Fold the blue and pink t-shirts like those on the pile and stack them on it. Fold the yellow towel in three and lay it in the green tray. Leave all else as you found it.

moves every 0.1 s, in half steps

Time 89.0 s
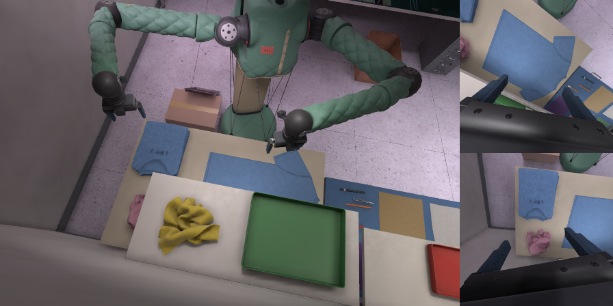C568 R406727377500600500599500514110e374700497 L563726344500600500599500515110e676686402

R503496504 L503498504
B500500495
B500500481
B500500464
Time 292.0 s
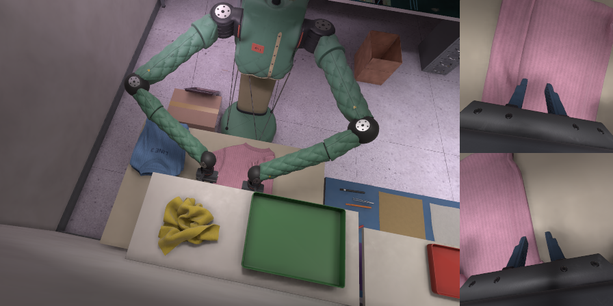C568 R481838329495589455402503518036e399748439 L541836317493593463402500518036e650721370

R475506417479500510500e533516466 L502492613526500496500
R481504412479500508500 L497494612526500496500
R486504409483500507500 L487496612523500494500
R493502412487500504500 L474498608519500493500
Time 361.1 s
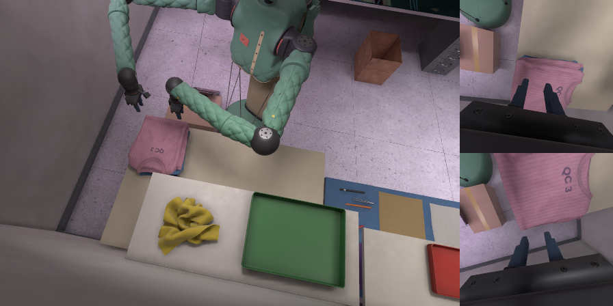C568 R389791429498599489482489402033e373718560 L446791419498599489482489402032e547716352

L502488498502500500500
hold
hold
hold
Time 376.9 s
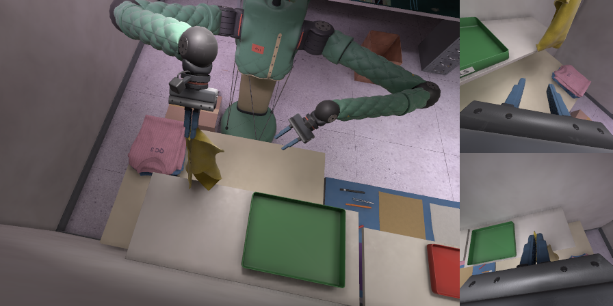C568 R482646320488573433402500518004e416659446 L560728352423552462454497589044e720715410

R531488584506500499500 L506522556488518510500
R531496584506500499500 L501522551489516508500
R529506584506500499500e491494516 L498524545
R531518582508500499500e489498516 L491526540
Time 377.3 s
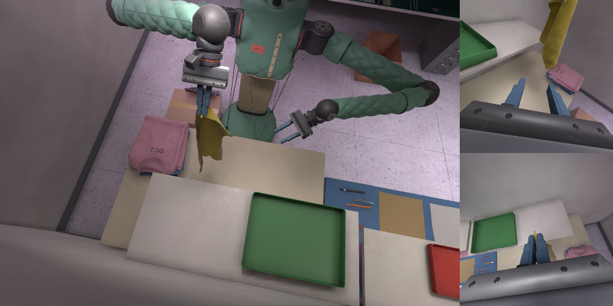C568 R489647336488575435402500519004e413657452 L561733362418546466462500592044e726720416

R528530580508500499500e486504513 L486528537
R527538574508500499500e485510509 L483528531
R521534559506500499500 L484522525
R513526542506500499500 L487514517
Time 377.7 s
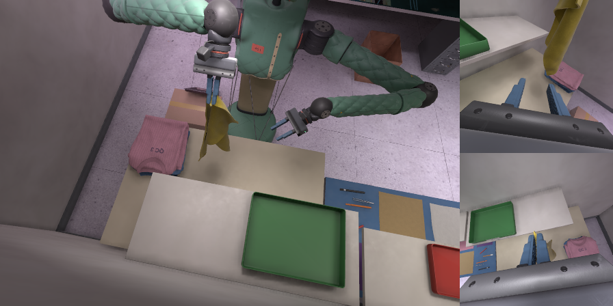C568 R494654350488578439402500519004e409657456 L558739367418546466462500592044e725723415

R508512525 L492506512
R502502512
hold
hold
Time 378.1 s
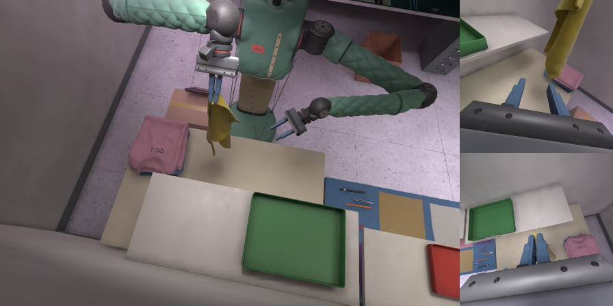C568 R495655351489579440402500519004e408658457 L558739368418546466462500592044e725723415

hold
hold
R497498505 L496496503
R493498505 L492496503
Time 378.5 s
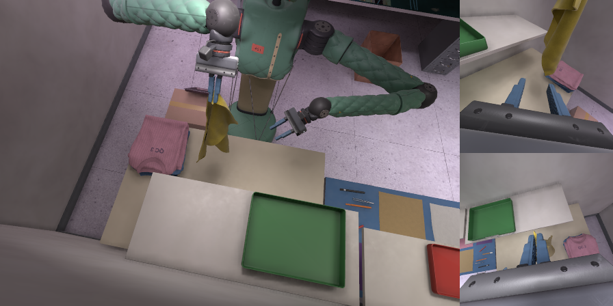C568 R495655352489579440402500519004e408658457 L557739368418546466462500592044e725723415

R493498505
L495498505
hold
hold
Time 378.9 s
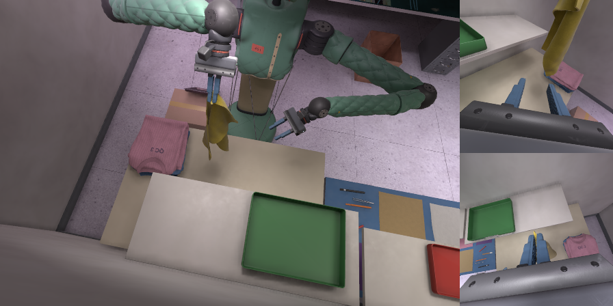C568 R494656352489579440402500519004e407658457 L557739368418546466462500592044e724723414

hold
hold
hold
hold
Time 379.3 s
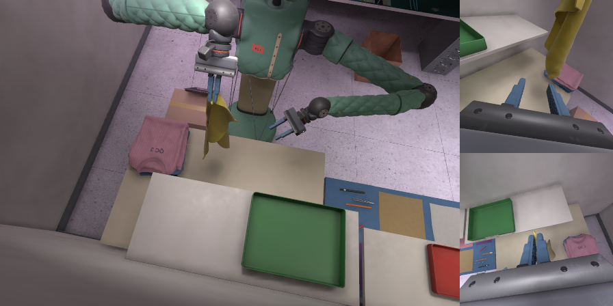C568 R494655352489579440402500519004e407658457 L557739368418546466462500592044e724723414

hold
hold
hold
hold
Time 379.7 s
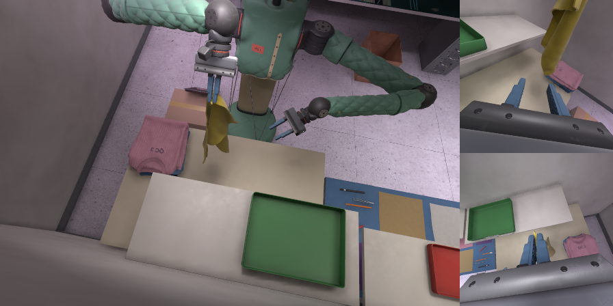C568 R494656352489579440402500519004e407658457 L557739368418546466462500592044e724723414

hold
hold
hold
hold
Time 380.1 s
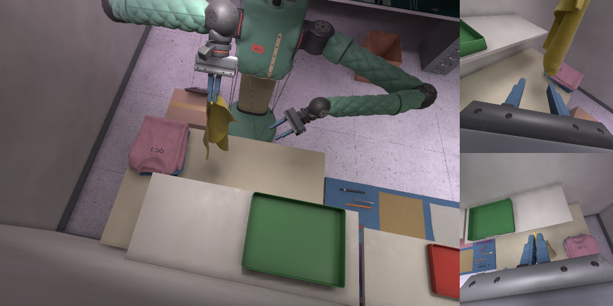C568 R494655352489579440402500519004e407658457 L557739368418546466462500592044e724723414

hold
hold
hold
hold
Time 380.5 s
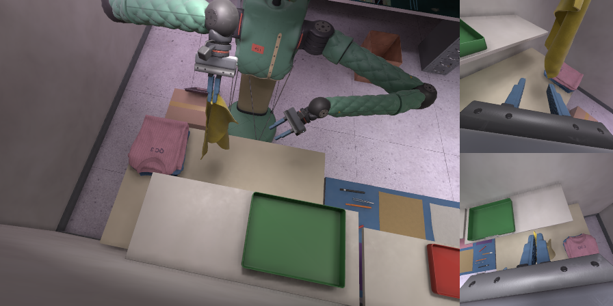C568 R494655352489579440402500519004e407658457 L557739368418546466462500592044e724723414

hold
hold
hold
hold
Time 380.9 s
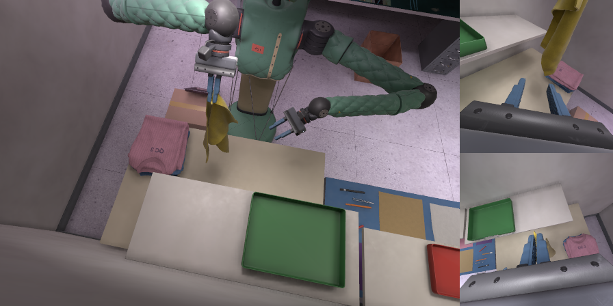C568 R494655352489579440402500519004e407658457 L557739368418546466462500592044e724723414

hold
hold
hold
hold
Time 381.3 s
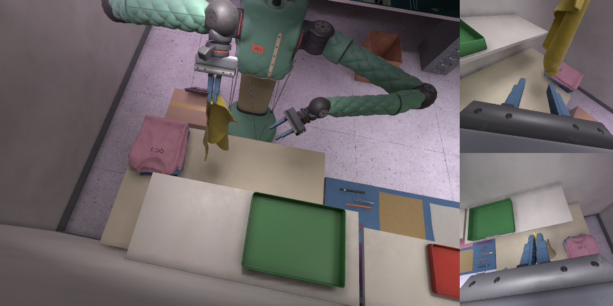C568 R494655352489579440402500519004e407658457 L557739368418546466462500592044e724723414

hold
hold
hold
hold
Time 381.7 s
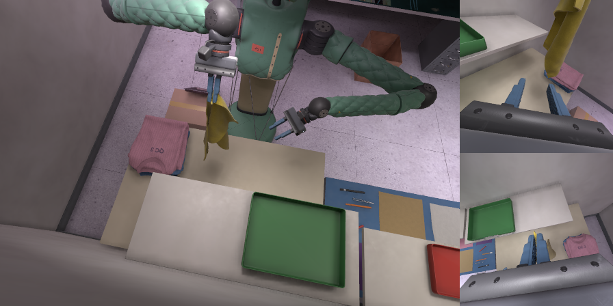C568 R494656352489579440402500519004e407658457 L557739368418546466462500592044e724723414

hold
hold
hold
hold
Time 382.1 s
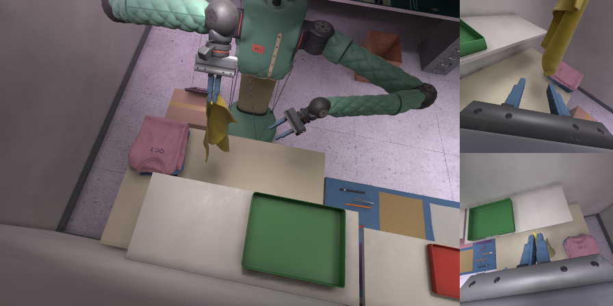C568 R494655352489579440402500519004e407658457 L557739368418546466462500592044e724723414

hold
hold
hold
hold
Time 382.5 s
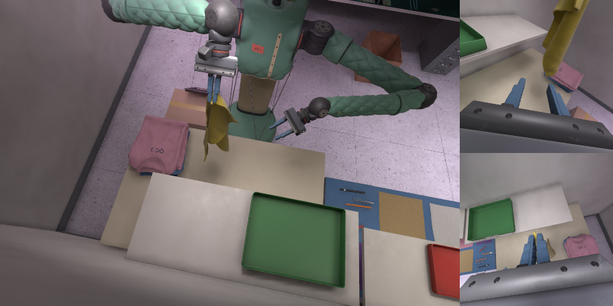C568 R494655352489579440402500519004e407658457 L557739368418546466462500592044e724723414

hold
hold
hold
hold
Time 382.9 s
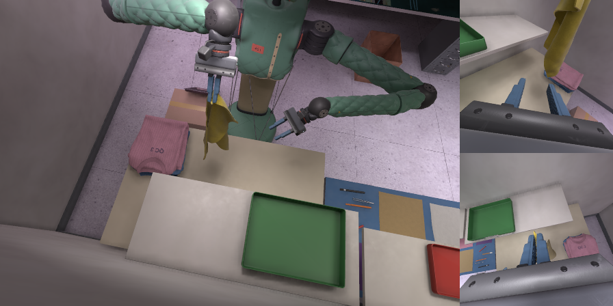C568 R494655352489579440402500519004e407658457 L557739368418546466462500592044e724723414

hold
hold
hold
hold
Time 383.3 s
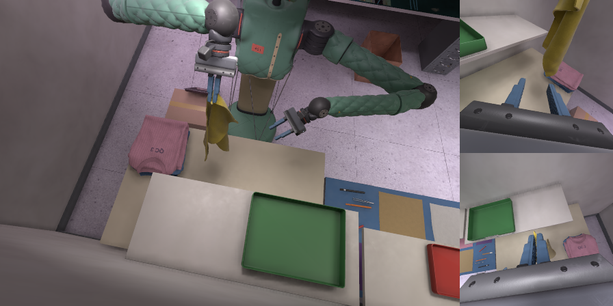C568 R494655352489579440402500519004e407658457 L557739368418546466462500592044e724723414

hold
hold
hold
hold
